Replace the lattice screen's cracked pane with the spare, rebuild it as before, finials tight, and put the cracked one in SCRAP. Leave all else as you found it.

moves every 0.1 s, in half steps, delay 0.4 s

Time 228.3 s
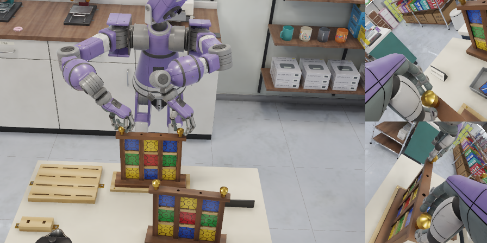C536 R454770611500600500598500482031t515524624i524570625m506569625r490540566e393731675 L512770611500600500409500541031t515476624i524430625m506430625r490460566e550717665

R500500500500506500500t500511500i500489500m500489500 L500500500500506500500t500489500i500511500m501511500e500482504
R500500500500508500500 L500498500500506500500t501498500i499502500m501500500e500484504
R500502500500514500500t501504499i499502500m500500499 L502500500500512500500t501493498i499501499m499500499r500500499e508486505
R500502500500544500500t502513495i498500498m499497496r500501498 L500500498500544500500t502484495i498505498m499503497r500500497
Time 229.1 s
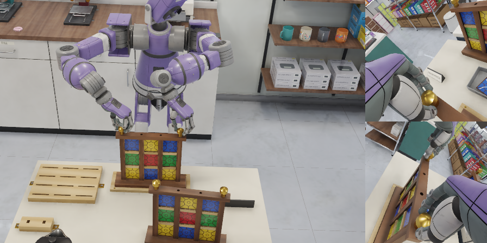C536 R454770610500600500596500472023t514527625i524565625m507565626r490540566e392730676 L512771611500600500414500550023t515472624i524434625m506435625r490460565e550713666

R502498498500594498500t502519494i499490497m500488496e512486493 L502498498500594500500t500481494r500500497
R502498500500598500500r500501497 L502498500500596502500
R502498500500598500500 L500498500500594502500r500499497
R500498498500596500500 L500498500500594502500e538522524
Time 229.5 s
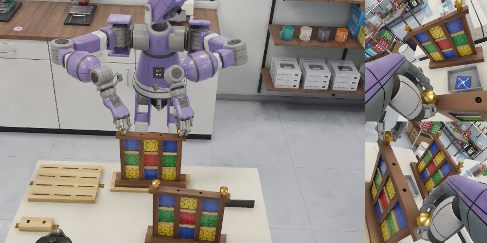C536 R453770611499600500558501419021t515530624i524565625m506565625r490540562e385726681 L512771611501600501464500593020t516470624i524434625m506436624r490460561e566713671

R500498498500590500500t503520494i498492498m499489496r500501498e566482462 L500498500500590502500
R500498500500590502500e574476463 L500498500500588500500r500499498
R500498500500590502500 L500498500500588500500e493546486
R500500500502594502500r500501499e584490467 L500498500500592500500e474558472
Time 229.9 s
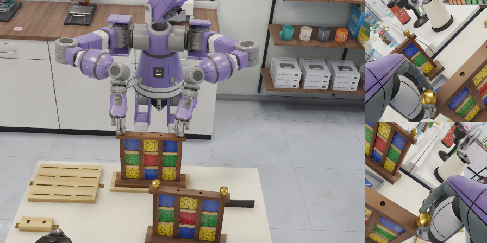C536 R454770610500600500490500401020t514529624i524564624m507565625r490541559e390723678 L512771611501600501534499594020t515470624i524434625m506436624r490459558e579718678

R500500500502596500500e589478474 L500498502500594500500
R500498500500564502500 L500498502500564502500
hold
Re506494500
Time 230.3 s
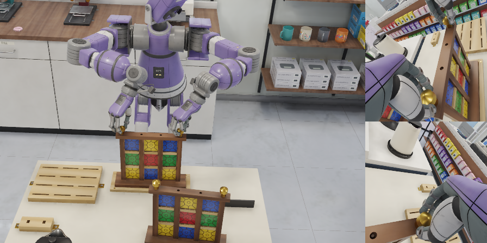C536 R454770610500600499430500429020t514529624i523564625m506564625r490542557e405719670 L512771610500600501585499552020t515470624i524434625m506436624r490458556e581725678

L500498502498500498500
hold
Rt503518494i499493498m500491496 L500498502500500500500
Rt503514496i500495499m500493497r500500499
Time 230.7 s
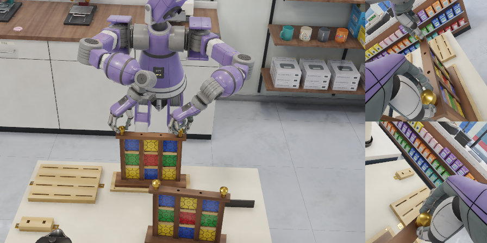C536 R454770610500600499409499459020t514529624i523564625m506564625r490543556e417717666 L512771610499600500599501517020t515470624i524434625m506436625r490458556e574731673

hold
Rt502513497i499496499m500494498 Lt501485495i498509497m500508497r500499500
R500500500500498500500t501505499i499498499m500497499r500500501 L500498502500498498500t500494499i499504499m500503499
R500500500500496500500t499500500i499500500m500501500r500500501e498488504 L500500502500494498500t500501500i500499500m500499500r500501500
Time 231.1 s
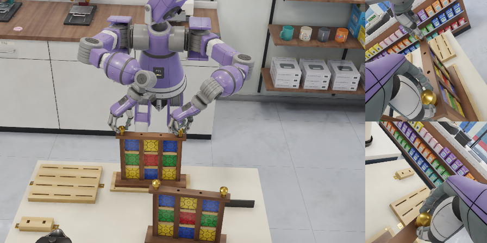C536 R454770610500600500409499459021t514529624i523564625m506564625r490543556e417716666 L512771610499600500599501517020t514470624i524434625m506435625r490458556e575731673

R500500502500494500500t500499500i500501500e496484506 L500500502500492500500t500501500m500499500r500501500
R500500502500488500500t500499500i500502500m500502500e492484506 L500500502500488500500t501501500i500498500m500498500
R500500500502460500500t500498500i500502500m500502500 L502500500500460498500t501502500i500498500m500498500
R498500500502426500500t500498500i500503500m500503500 L500500500500426498500t501503500i500497500m500497500
R498498502500410498500i500501500m500502500 L500498502500410500500
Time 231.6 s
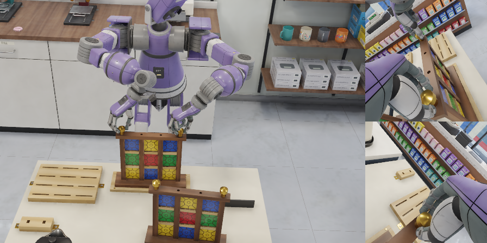C536 R454770610500600500409499458023t514527624i523565625m506565625r490543556e417715666 L512771610500600500598500519022t514471624i524434626m506435625r490457556e575731674

R500498502500408498500i500501500m500502500r500498503 L498498502500408502500m500499500r500500501
R500500500500408500500t501499500r500498506 L498500500500408502500t500501500r500501505
R500500498500404500500i500501500r500498507 L498500498500404500500r500501505e487488491
R500500500500402498500r500499506 L498500498498400500500r500501506
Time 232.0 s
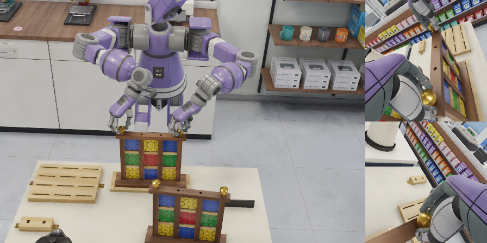C536 R454770610499600500427500432027t514525624i523568625m506568625r490543556e410713669 L512771610501600500588499548027t515474624i524431626m506432625r490458556e580729677

R498500500500404498500e448520533 L500498498498402500500i500501500r500501505
R498500500500408498500r500500502 L500498498500406500500r500501504
R500500498500412498500 L500500498500410500500t500501500r500500503
R500502498502410498500 L500504500500410500500e428480462
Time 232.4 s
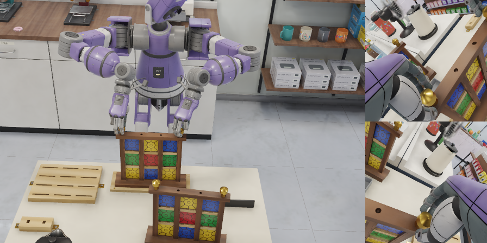C536 R454770610499600500489500401030t515524624i523569625m506570625r490541562e394716677 L512771611501600501536499593030t515475624i524430626m506431625r490459560e581724679

R500498498500412500500 L500500500502412500500
R500500500500404500500e530554470 L500500500502404500500e412482469
R500500500500406498500 L498500502502406500500e408466478
R500504500500440498500 L498500500500440498500
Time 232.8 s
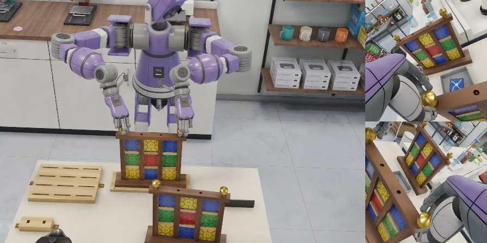C536 R454770611499600500557500418030t515524624i523569625m506570625r490540565e386721682 L512771611500600500465500594030t515476624i524430626m506431625r490460565e570721672

L500500500500478498500
R502498502500496502500
L500498502
hold
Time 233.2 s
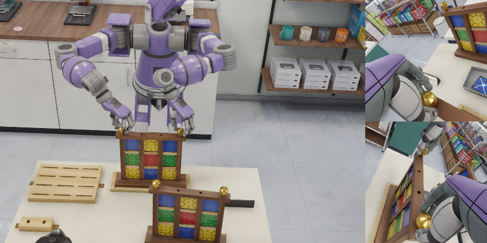C536 R453770610500600500596500473030t515524624i523569625m506570625r490540566e391730676 L512771611499600500413500550031t515476624i524431626m506431625r490460566e552716666

hold
hold
R500500500498504500500t500505500i500495500m500494500 L500500500500502500500t500495500i500507500m500505500e498488502
R500500500498506500500t500511500i500490500m500489500 L500500500500506500500t500489500i500511500m500511500e500482504
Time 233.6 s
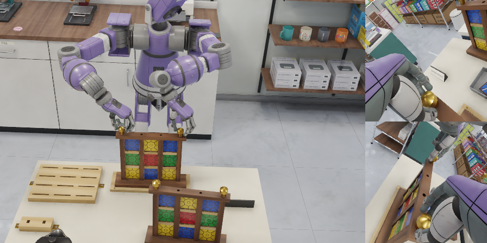C536 R454770611500600500598500483030t515524624i523569625m506570625r490540566e394731675 L512771611500600500409500541031t515476624i524431626m506431625r490460566e549715665

R498500500500506500500t500503500i500499500m500499500 L500500500500508500500t500492500i500506499e504484506
R500500500500514500500t501509497i500499499m500498498r500500499 L502500500500512500500t501500500i499503499m501500500e510486507
R500502500500544500500t502517494i499495497m500494495r500500497 L502500500500544502500t501491497i498506498m500502498r500500499
R500500500500578500500t503521493i499492497m500491496 L500500500500578500500t501483495i498509498m500505497r500500497
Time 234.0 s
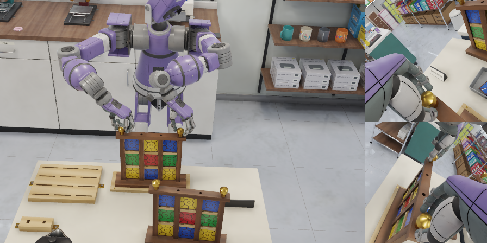C536 R454770610500600500598500481028t515525624i523568625m506568625r490540566e393731675 L512771610500600500409500542029t515476624i524432626m506432625r490460566e549714665

R502498500500590500500r500500497 L500500502500588500500t501482495m499507497
R502498500500588498500t502520494i498490498m499489497r500500497 L502498500500588500500t501481495i499510497r500500497
R502498500500590498500 L502498500500590500500t501480494i498512496m500509496r500500497
R502498500500596500500r500501497e513484491 L502500500500594500500t501478493i498514496
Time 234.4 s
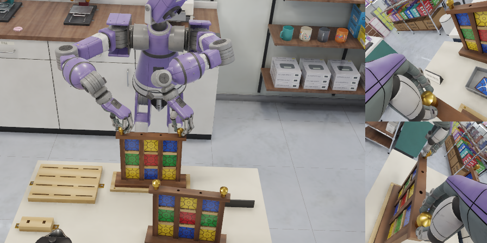C536 R453771610500600500593500465021t515529624i524565625m506566625r490541564e390730677 L512771610500600500418500557022t515474625i524437626m507436625r490460566e553711667

R500498500500598500500 L502500500500596502500m500509496r500500497
R500498498500596500500 L502498500500596502500e550518531
R500498498500594500500i499490497r500501497 L502500500500594500500t500478492i498513495r500499497
R500498498500592500500 L502500500500590500500
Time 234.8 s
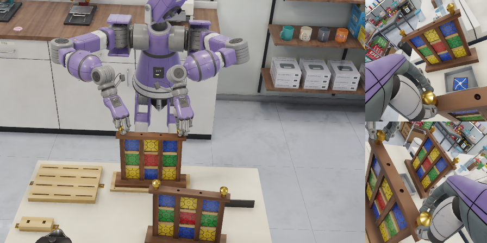C536 R454771611500600500551500414020t515530624i523565625m505565625r490541561e385724681 L512771611501600500472500596020t516472624i524436626m506437625r490460562e569713673

R500498498500588500500e568480466 L502498500502586500500
R500498500500586500500 L502498500502584500500t501479493m499510496r500499498e493546486
R498498500500590502500 L502498500500590502500e476560473
R500500500500592502500e587478475 L502498500502592502500
